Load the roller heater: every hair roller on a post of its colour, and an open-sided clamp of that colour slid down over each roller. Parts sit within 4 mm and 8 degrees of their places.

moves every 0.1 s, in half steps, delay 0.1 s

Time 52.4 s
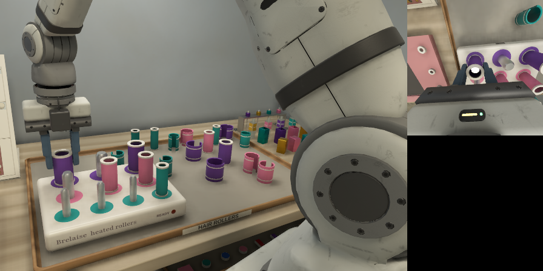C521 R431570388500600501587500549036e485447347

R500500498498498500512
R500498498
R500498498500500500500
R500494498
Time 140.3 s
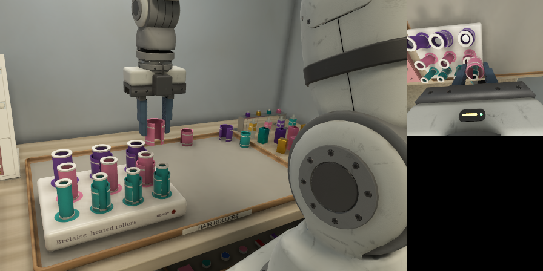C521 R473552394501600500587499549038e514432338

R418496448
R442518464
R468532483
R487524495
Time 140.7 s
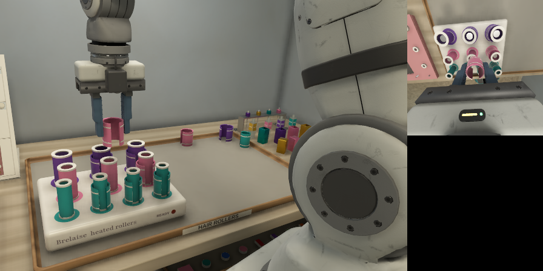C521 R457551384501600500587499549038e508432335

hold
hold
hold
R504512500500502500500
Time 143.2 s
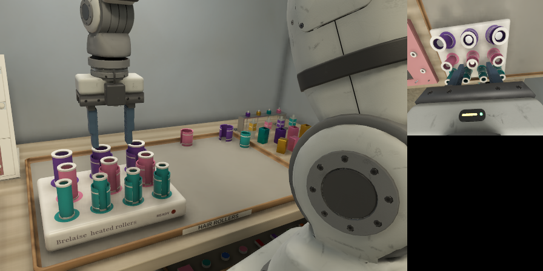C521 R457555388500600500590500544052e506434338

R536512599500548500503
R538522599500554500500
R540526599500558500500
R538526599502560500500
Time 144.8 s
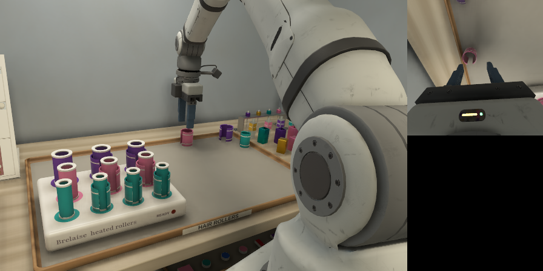C521 R489573470499600500541500409055e512472390

R501506506502502500500
hold
R500498498
hold
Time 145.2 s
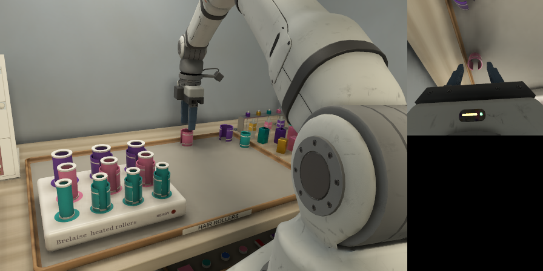C521 R490575473500600500538500407055e512475393

hold
R498520500
R498540500
R498546500
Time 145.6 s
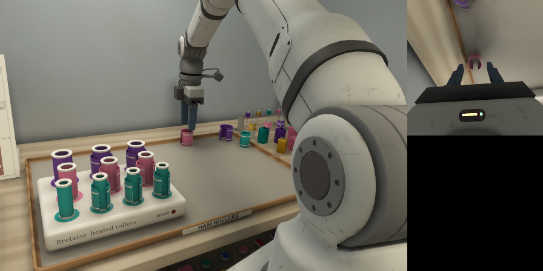C521 R490577473500600500538501408055e512476393

R500538500500500500477
R500524500
R500512502
hold
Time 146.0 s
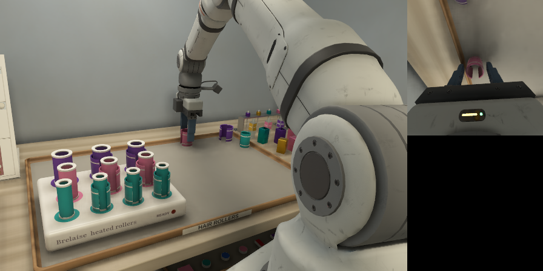C521 R490585473500600500538500408052e511480395

hold
R500498498
R500492498500498500492
R500468496
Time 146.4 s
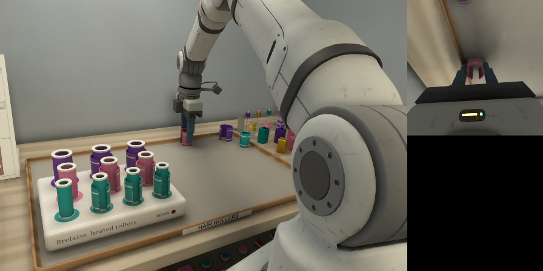C521 R490585474500600500538500408038e511480395

R497444492500498500500
R485428471500492500500
R472426444498484500500
R462438423498474500500
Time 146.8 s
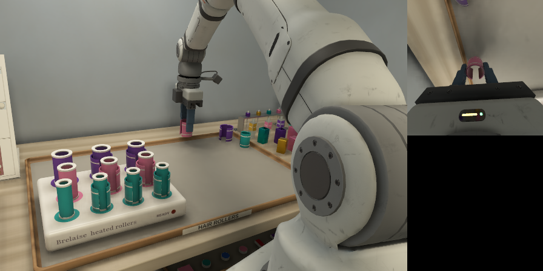C521 R488575471500600500541500409038e511473391

R457454414500466500500
R453466408500460498500
R452472406498456498500
R452474406498452500500
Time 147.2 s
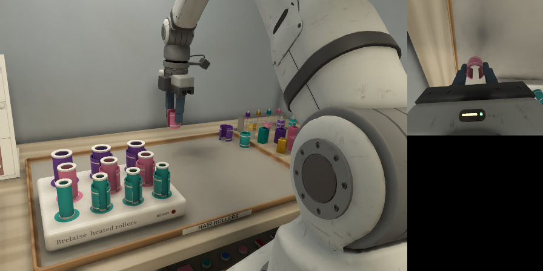C521 R481565456500600501559501419038e508457378

R452474406498448500500
R452472404500444500500
R452474404500444500500
R452474406498444500500
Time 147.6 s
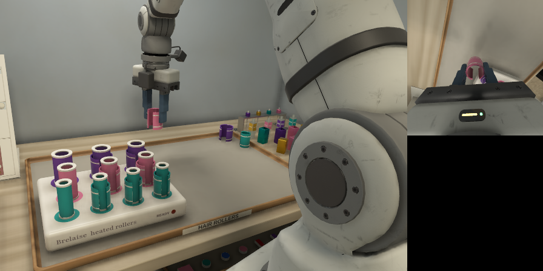C521 R469558432500600500587500451038e505447364

R453474408498444500500
R452474406500444500500
R452474404500446500500
R452472406498448500500
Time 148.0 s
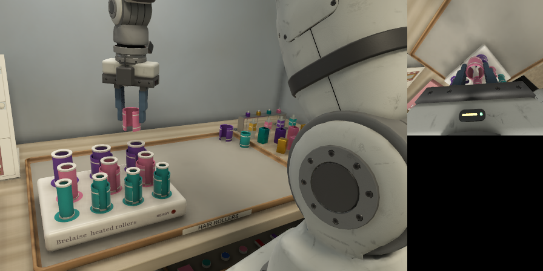C521 R459553412500600500600500492038e504440351

R452474406498450500500
R452476406498454500500
R452480406500460500500
R455498410500466500500
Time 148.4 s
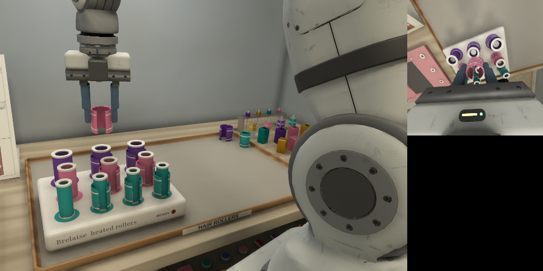C521 R448547391500600500596500529038e503435339

R458520420498472500500
R473538446498482500500
R487544475
R497528492
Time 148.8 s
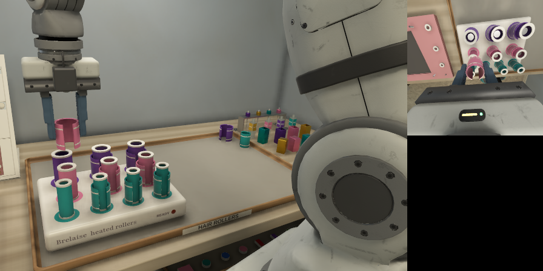C521 R440550375500600500587500549038e500434333

hold
R500500500
hold
R500502502
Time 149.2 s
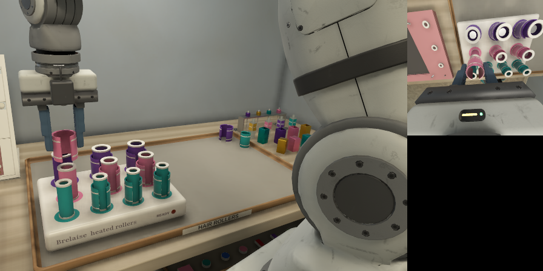C521 R439554374500600500587500549038e498435334

R500510502
R498518504
R498522504
R500524502
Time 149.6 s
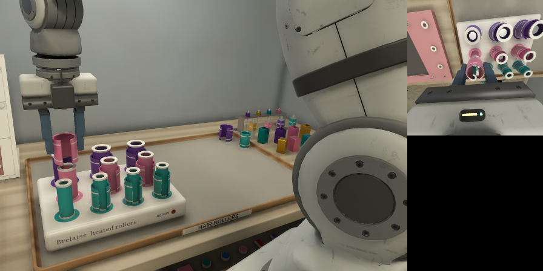C521 R439556374500600500587500549038e497436335

R502534500
R500544498
R498554500
R500558500
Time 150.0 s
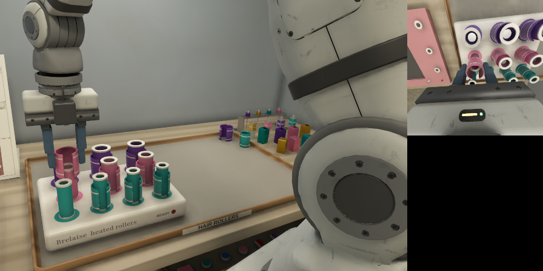C521 R439564374500600500587500549038e493439337

R500550500
R500534500
R500516500
R500504500
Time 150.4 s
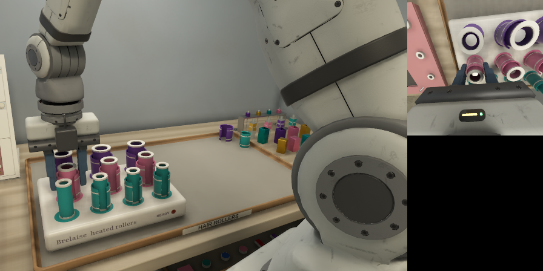C521 R439574374500600500587500549038e487443341

hold
hold
R500500500500498500510
hold
hold
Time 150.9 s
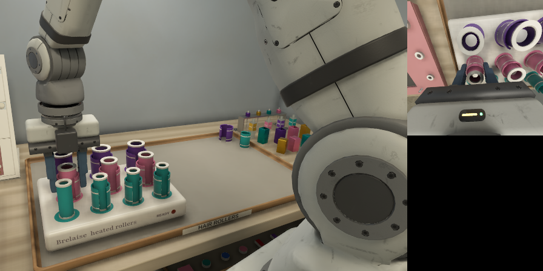C521 R439575374500600500587500549039e487443341

R502494500
R502472500
R500444500
R502418500500502500500
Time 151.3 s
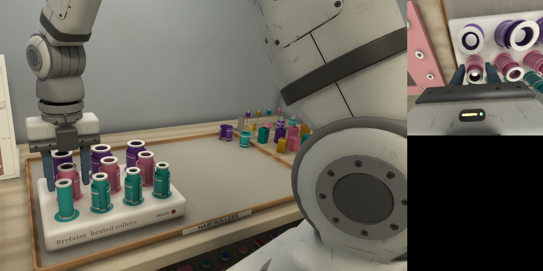C521 R439574374500600500587500550048e489442341

R509404505500504500500
R527416527500510500500
R545440550500518500500
R561474566500526500500
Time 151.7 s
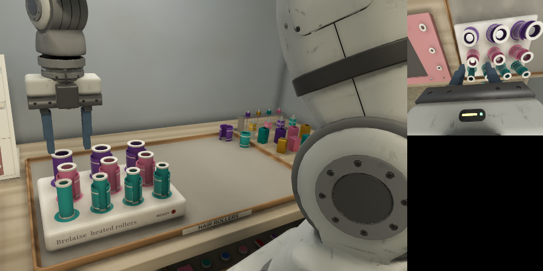C521 R440556376500600500588500548048e499435335

R570500575500534500500
R574514577500540500500
R574518577500544498500
R574518577500546498500
